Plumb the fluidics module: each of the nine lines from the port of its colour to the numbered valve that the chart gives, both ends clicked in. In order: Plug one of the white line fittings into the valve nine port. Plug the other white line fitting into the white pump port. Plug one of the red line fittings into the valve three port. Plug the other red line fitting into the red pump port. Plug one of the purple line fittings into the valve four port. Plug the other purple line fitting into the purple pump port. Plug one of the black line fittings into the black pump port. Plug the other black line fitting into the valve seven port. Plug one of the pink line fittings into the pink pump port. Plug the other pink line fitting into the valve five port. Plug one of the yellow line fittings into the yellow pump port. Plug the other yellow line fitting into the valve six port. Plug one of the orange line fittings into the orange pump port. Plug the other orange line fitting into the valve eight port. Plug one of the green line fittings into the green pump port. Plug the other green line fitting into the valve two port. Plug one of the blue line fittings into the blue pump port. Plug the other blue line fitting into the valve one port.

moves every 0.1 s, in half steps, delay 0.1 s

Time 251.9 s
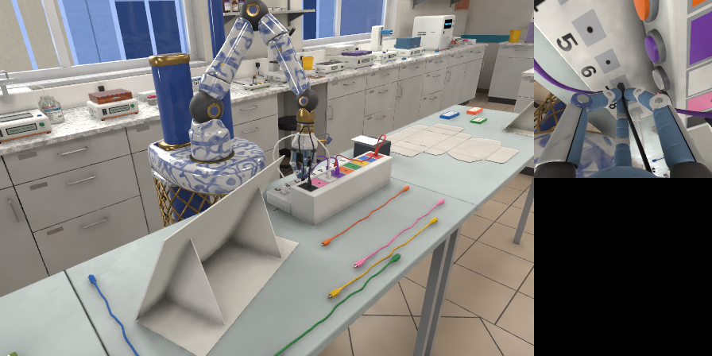C526 R525630527493599486478485404004t500489645i508505646m492504647e489502563

Rt500511494i482490488m520490486
Rm519490487
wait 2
R500502500
R500504498
R501510496t500511494i481489487m520489486
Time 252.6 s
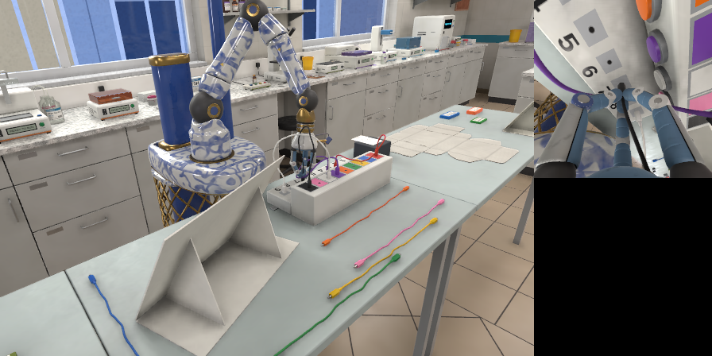C526 R525630528493599486478485404001t500490645i507504646m493503646e489502563

R501518496t500513493i479488485m523488484
R498522498t500515491i477487483m525487481
R500522500t500516491i476486482m526486480
R500522500t500515491
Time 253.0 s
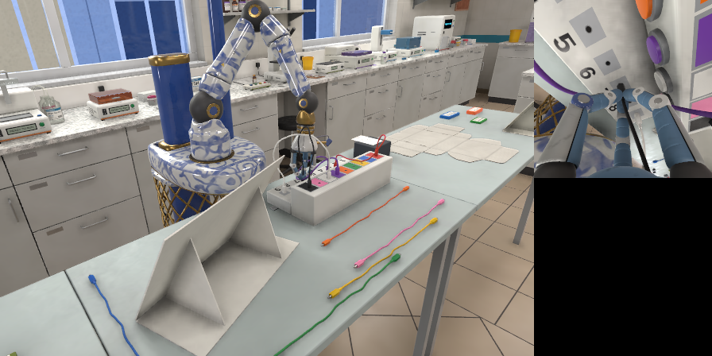C526 R524632527493599486478485404000t500491644i507505645m494503646e491503563

hold
hold
hold
hold
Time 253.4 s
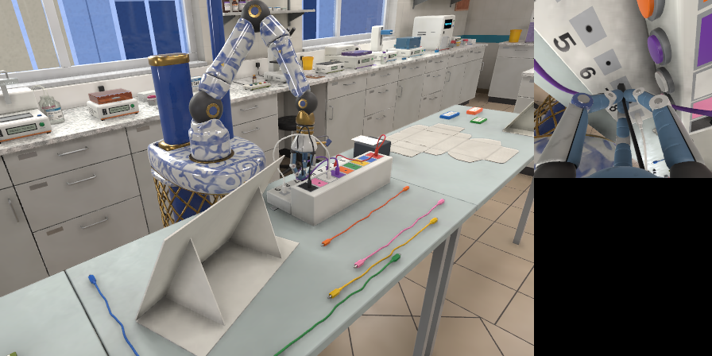C526 R524632527493599486478485404000t500492643i507505645m494504646e491503563

hold
R502506500
R502494500t500513493i478486484m524486482
R502492498
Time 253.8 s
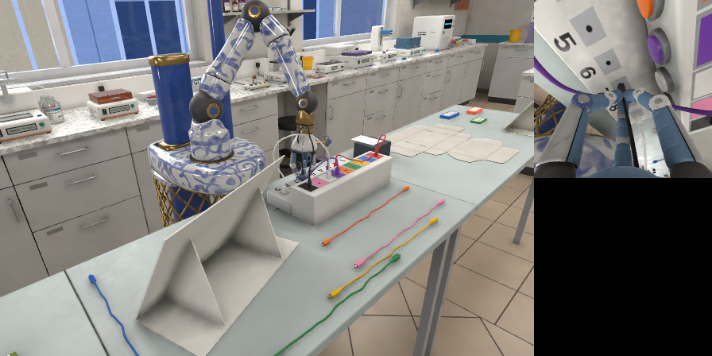C526 R524632527493599486478485404000t500492644i507505646m494504647e491503563

Rt500513493i479487484m523487482
R500496500
hold
Rt500513493i480488485m521488484
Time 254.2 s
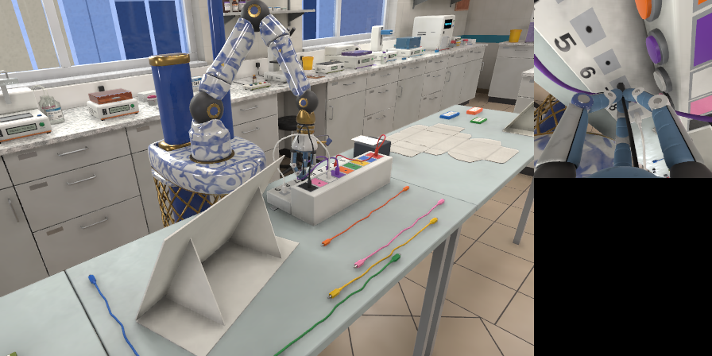C526 R525631527493599486478485404000t500491644i507504646m494503646e490503563

Rt500503497i490494492m511495491
Rt500485501i510506499m489507499
Rt500472502i525514500m474516500
Rt500472502i528516501m471518501
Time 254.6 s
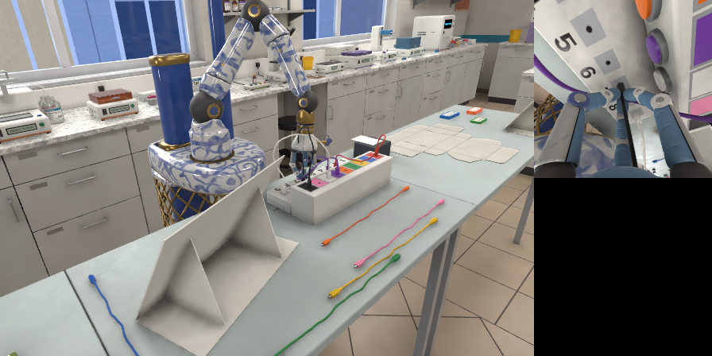C526 R525631527493599486478485404011t500483645i510506645m491505645e490503563

Rt500484501i520511501m479512501
Ri508505500m488507500
Rm493504500
Rm494503500
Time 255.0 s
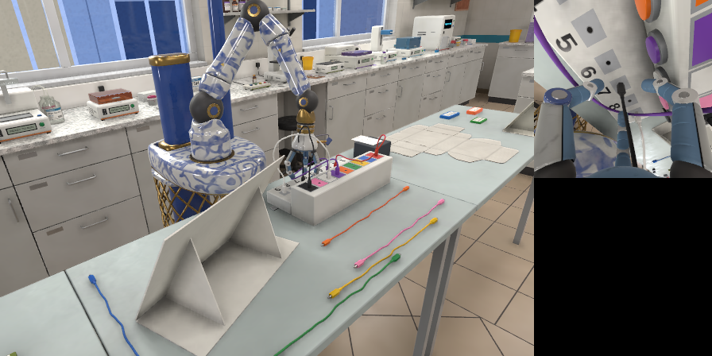C526 R525631527493599486478485404062t500461647i533519646m467520646e490503563

hold
Ri501501501m497501501
R499500504
R502498511m499500501
R504490519
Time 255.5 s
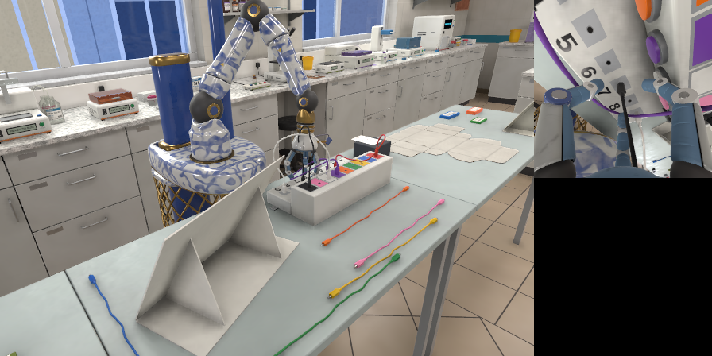C526 R525631527493599486478485404064t500461647i534520647m464521646e490503563

R505478526m500500501
R505458526i499499500m500499501
R505438524
R503418517502498500500m501499500
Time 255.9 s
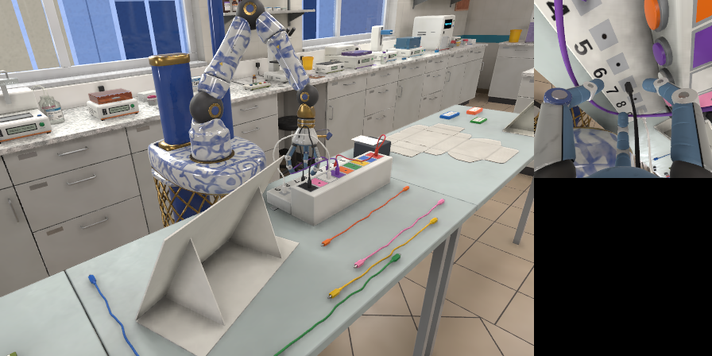C526 R526626532493599486478485404064t500461647i534520647m464521647e485500565

R502400509502494502500m502499499
R503386496502486502500
R504380489502474502500e425462438
R508380473502460502500
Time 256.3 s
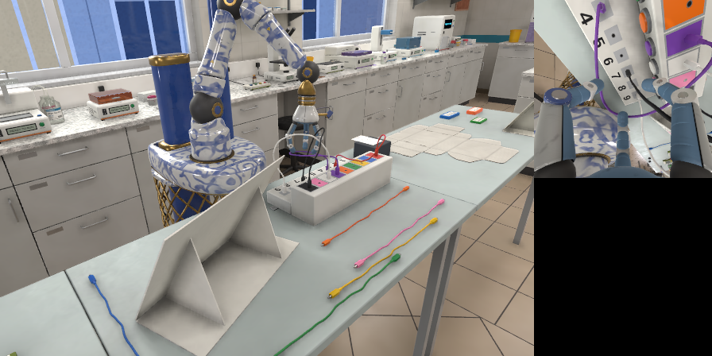C526 R527606534493599487483486402062t500461647i534519647m466519647e470492559

R511384457501448504500
R518398434503442505500
R525412415503438505500
R531432398501436504500
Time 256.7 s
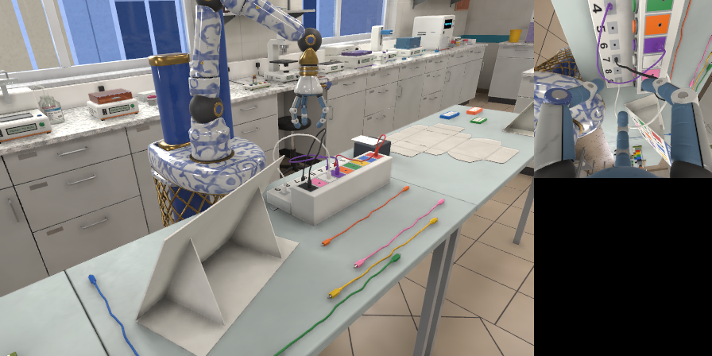C526 R529582526496599487517488402062t500461647i534519647m466519646e458487543

R534452384501436504500
R535472377499436504500
R539486371500436502500
R539500371500436502500
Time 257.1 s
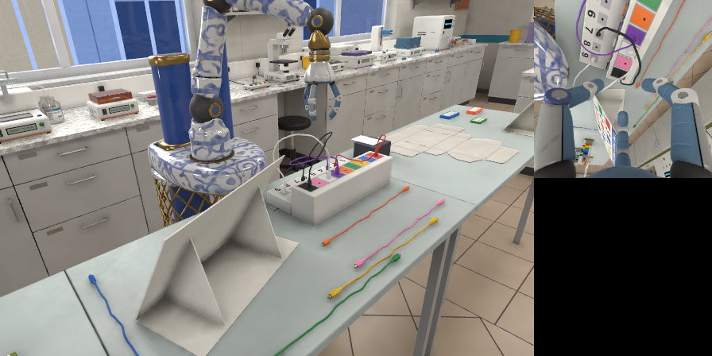C526 R536571503498599489559492420062t500461647i534519647m466519646e466489545

R539510371498438502500
R537516371498438502500
R537522371498436500500
R536532375498436500500e570548427
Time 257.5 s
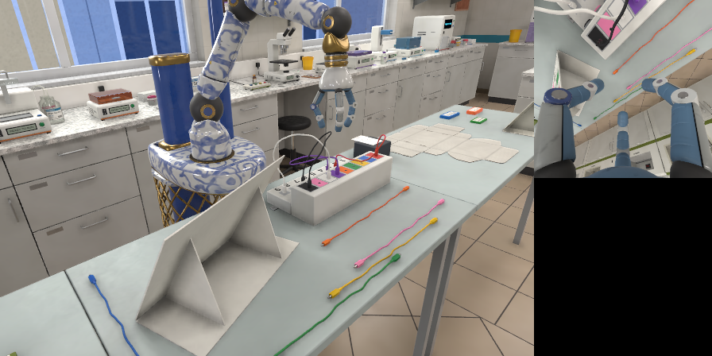C526 R543573476501599489589494454062t500461647i534519647m466519646e485496539

R535544381496436499500e563552421
R533560390496436499500
R528576402496438499500
R523594417494438499500
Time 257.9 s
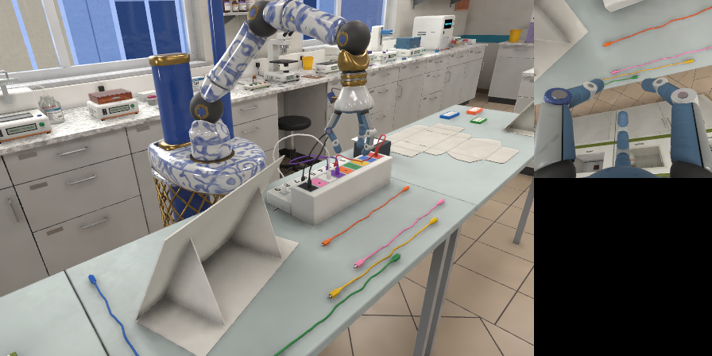C526 R550582451505599491600495498062t500461647i534519647m466519646e498507522

R520608433494438499500
R516618452494440499500
R512626464494444499500e520552453
R507632475494454499500e522554462
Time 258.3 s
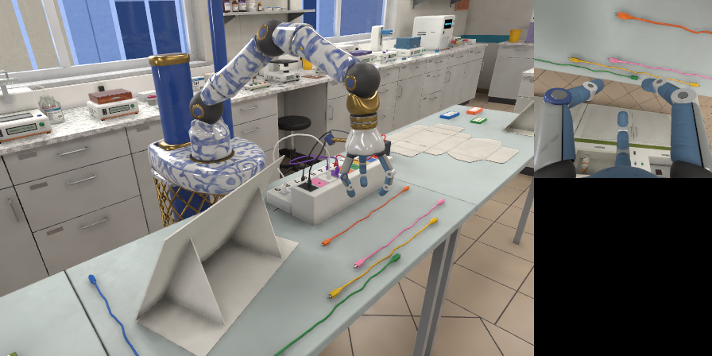C526 R554603437508599491591496542062t500461647i534519647m466519646e504519506

R505632485496468499500e519556465
R504618493496482497500e518552471
R503598496498490498500
R502570498
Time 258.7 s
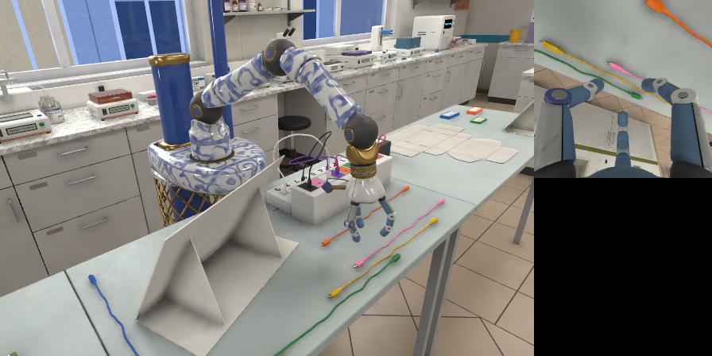C526 R555630433510599492577497563062t500461647i534519647m466519646e508531498

R502544500
R500520500
R500506502
hold
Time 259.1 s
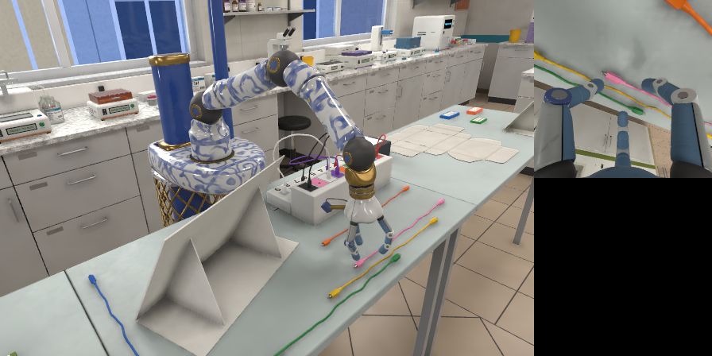C526 R555641432511599492576497565062t500461647i534519647m466519646e510536496

hold
Rt500496500i491495499m509495500
Ri492496502m507496503
Ri493496502m507496502
Ri492495501m508495501
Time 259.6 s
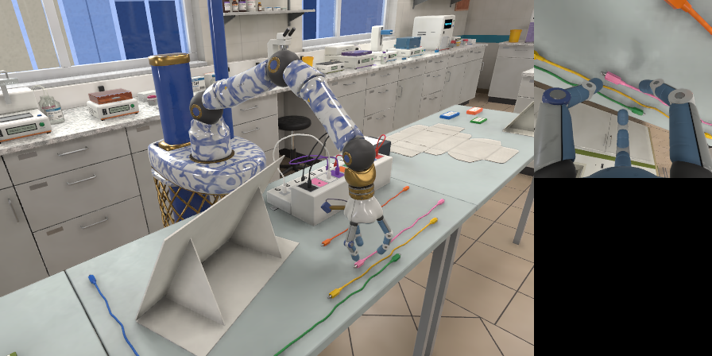C526 R555641432511599492576497565056t500458647i528516647m471516647e510536496

Ri490494499m511494499
Ri489494498m511494498
Ri492495498m509495498
Ri495497499
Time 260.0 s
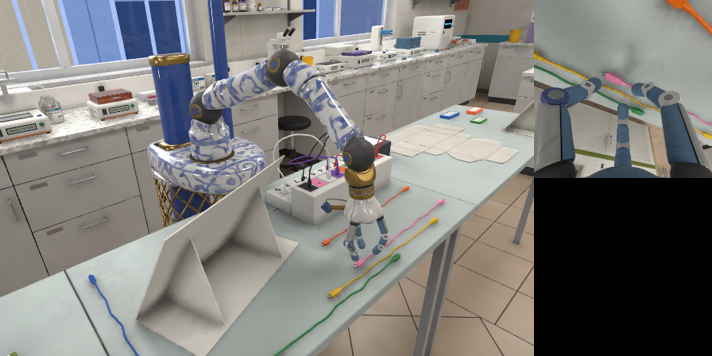C526 R555641432511599492576497565041t500457647i518511648m482511648e510536496

hold
hold
R498510502500498500500
R497522504498496500500
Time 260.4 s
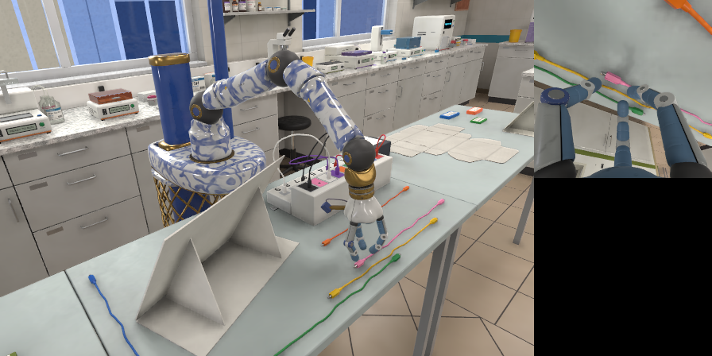C526 R555641432511599492576497565033t500457647i514508647m487508646e510536496

R497524504
R500518502500498500500
R500514500
R500512500
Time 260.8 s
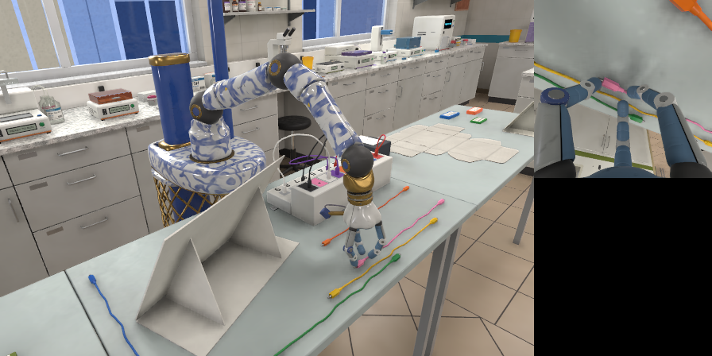C526 R555646433511599491575497567033t500457647i514508647m487508646e510538495

R498510500
R498510500
hold
Rt500501500
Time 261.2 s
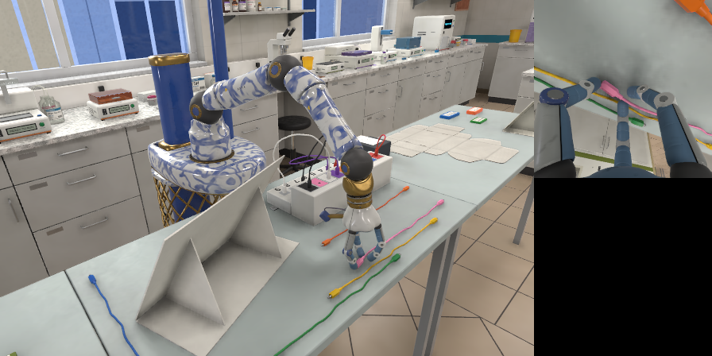C526 R554647433511599491575498567034t500456647i514508647m487508646e510539494

Rt500502500
Rt500503500
hold
hold
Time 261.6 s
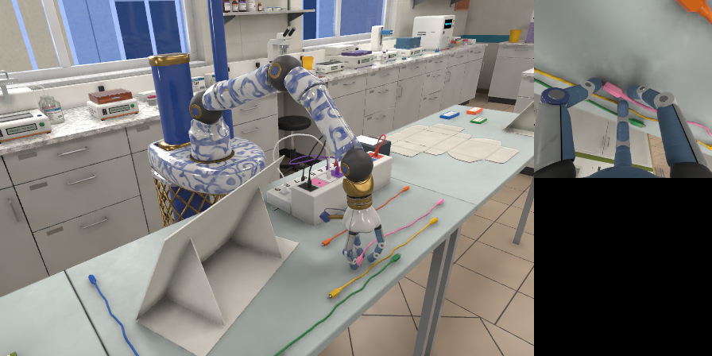C526 R555648433511599491575497567033t500458647i514508647m487508646e510539494

Rt500500499
Rt500498499i495497500m505497500
Rt500497500i493496500m506496500
hold
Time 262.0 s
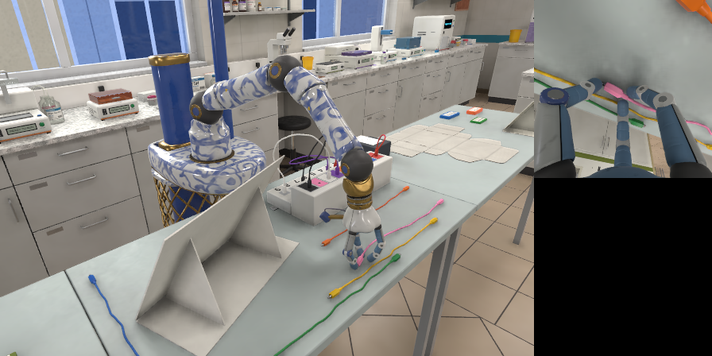C526 R555648433511599491575497567030t500458646i512507647m489506647e510539494

Rt500499501
hold
Rt500501500m501500500
Ri499500499
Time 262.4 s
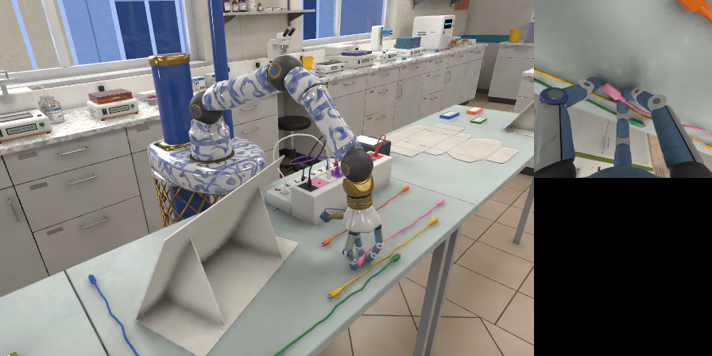C526 R555648433511599491575497567025t500456647i507504647m492504647e510539494

hold
Ri498500498
hold
hold
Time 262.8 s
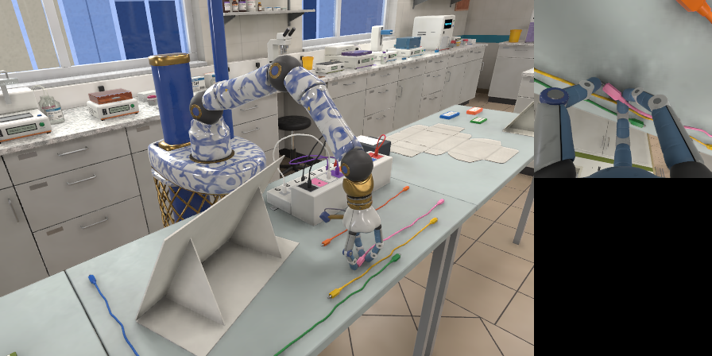C526 R555648433511599491575497567024t500457647i506504646m492504647e510539494

R503500505486504518500i500499500
R508498510470508537500i501500501
R513496515458508547500
R512494511453508552500
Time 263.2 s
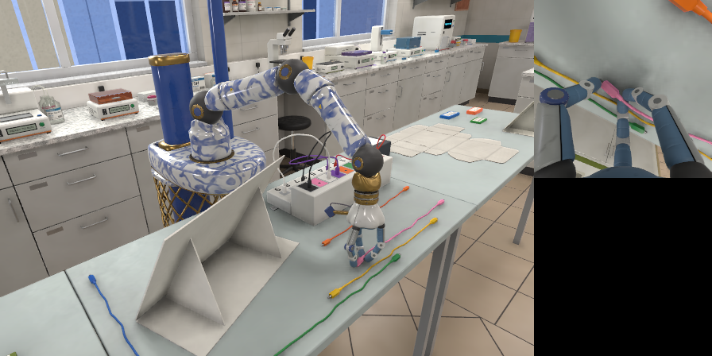C526 R555648434494597478575518563024t500457647i507504646m492504647e516543502

R511490508453510552500e554610585
R511490508453510550500
R509490508461508541500
R505490505471506531500
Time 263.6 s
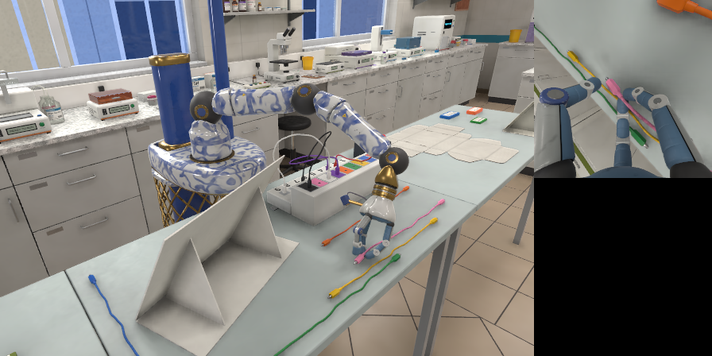C526 R556645434460578451564561546025t500457647i508504647m492504647e527563518

R502492502484502517500
R500498502493500507500
hold
hold
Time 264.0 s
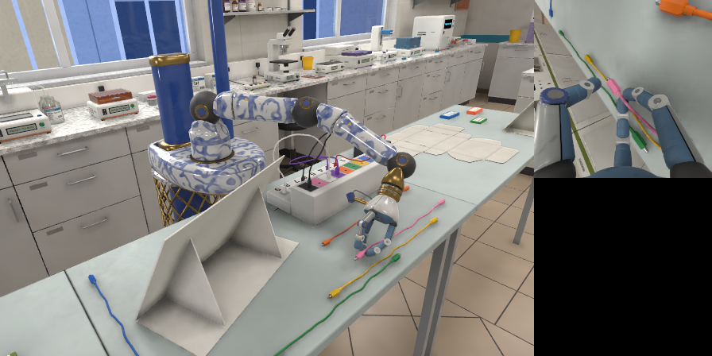C526 R556643435452568445558572538025t500457647i508504647m492504647e528573518

Rt500508500
Rt500504503
Rt500504503
Rt500504503
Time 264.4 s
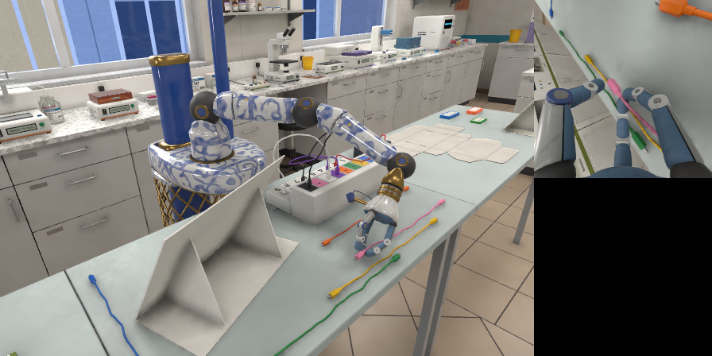C526 R556644435452568445558572538021t500461648i508504647m492504647e528573519

Rt500507501
Rt500509500
Rt500510499
Rt500510499
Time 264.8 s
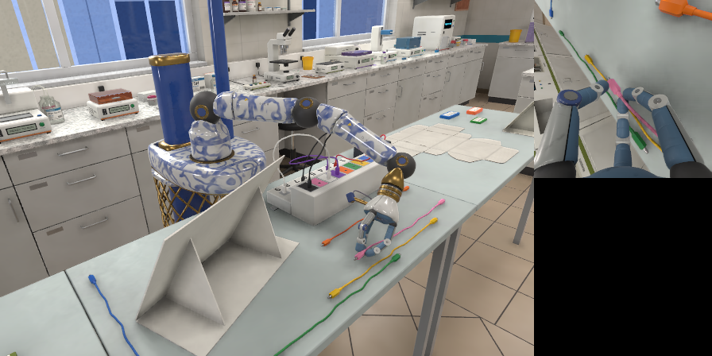C526 R556644435452568445558572538016t500469650i508504647m492504647e528573519

Rt500510499
Rt500510498
Rt500510498
Rt500508498i499499500m501499499
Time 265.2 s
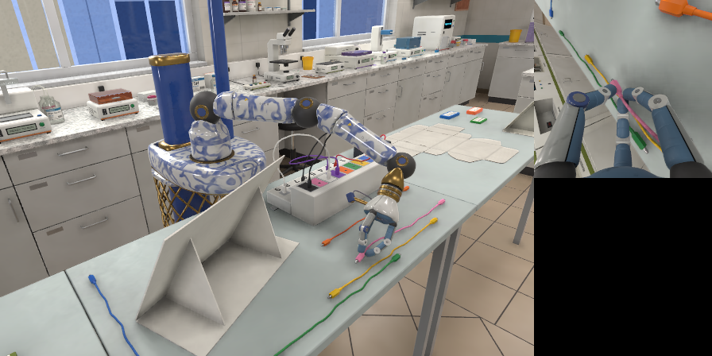C526 R556644435452568445558572538008t500482648i508504647m492504647e528573519

Rm502499499
Rt500504499i498499500
Rt500505498m503498499
Rt500506498i497499499
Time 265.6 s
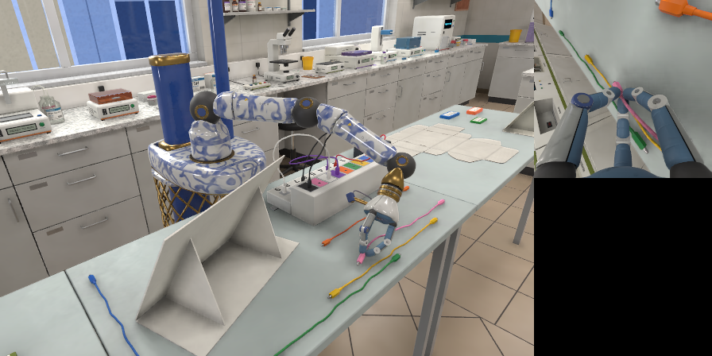C526 R556644435452568445558572538004t500487647i507504647m493505647e528573519

R500494500t500506497i497498497m504497498
R500490500t500506497
R504482501502500498500i498498498m504495497
R507476506505500495500
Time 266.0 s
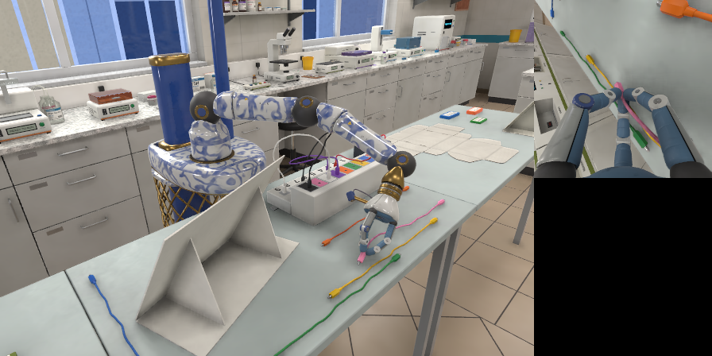C526 R556642435452568445558572538003t500489646i507505647m493505647e528572519

R516470511510500490500
R524466521516498483500
R529462528521498476500
R531460539524500470500
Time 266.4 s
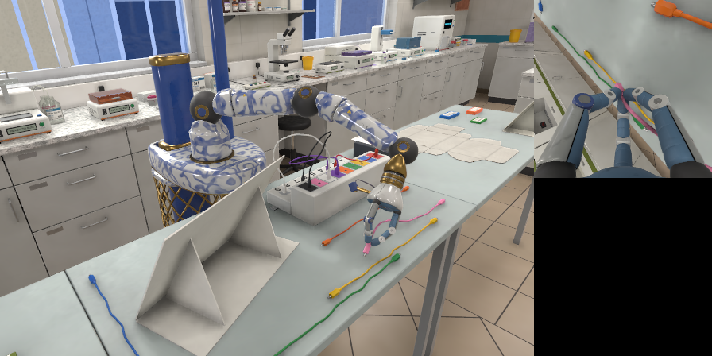C526 R561636438459577451564563544003t500489646i507505647m493505647e528564519

R526454544527504467500
R517452548530506463500
R504448550530508461500
R496446550528510461500e459394510
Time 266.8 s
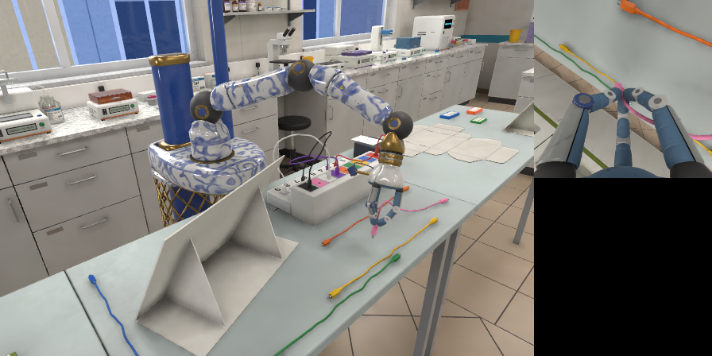C526 R566628448480593468578535552003t500489646i507505647m493505647e525545521

R488446549530512465500
R482446549529512467500
R473440554527514469500
R465432562524516472500
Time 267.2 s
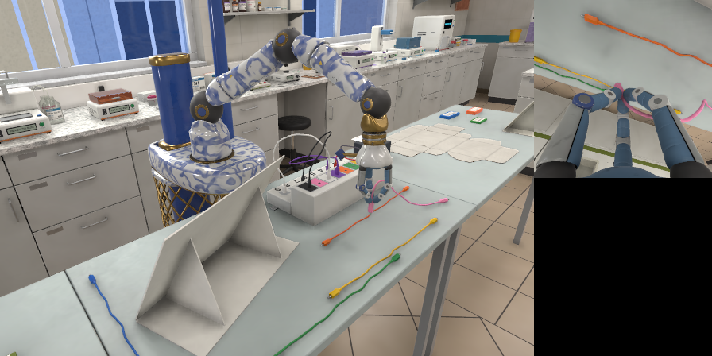C526 R564617459503599488587503549003t500489646i507505647m493505647e514524523

R459424571520520482500
R453418578517524489500
R448416583511526496500e419430557
R444416586508526500500e412436560
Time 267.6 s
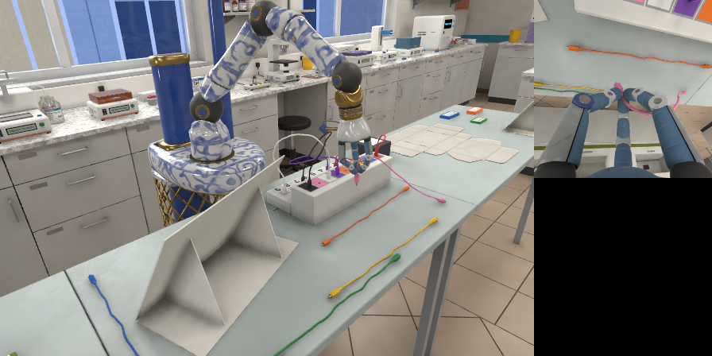C526 R556601475516599498593485534003t500489646i507505647m493505647e498505529

R440432586506526501500e408444549
R437458579505526503500
R437500567505526503500
R443538550505524503500
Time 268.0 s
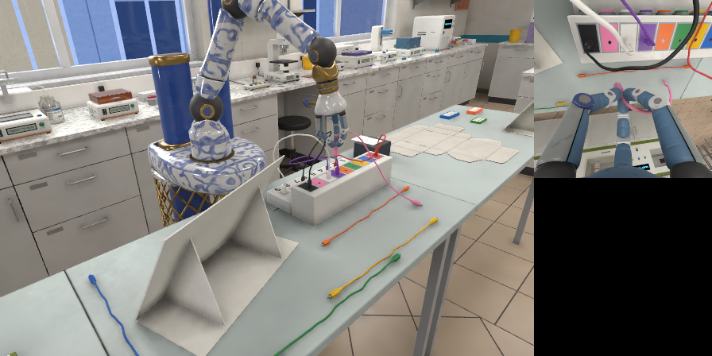C526 R543589493517599499597483516003t500489646i507505647m493505647e478492539

R458566528505522503500
R471578512504518503500
R487566502502512500500
R496544497502506500500
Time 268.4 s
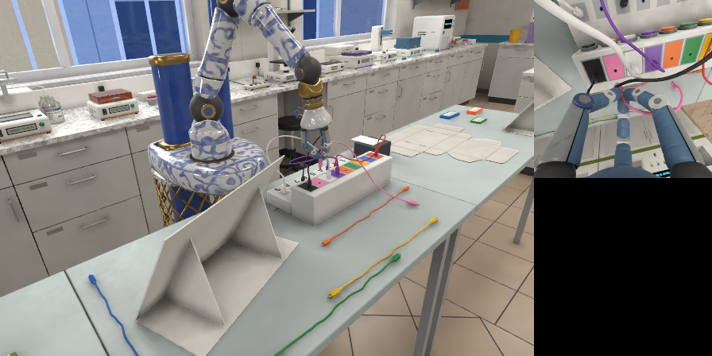C526 R535603499516599499599484501003t500489646i507505647m493505647e474491540

R499522496
hold
hold
hold
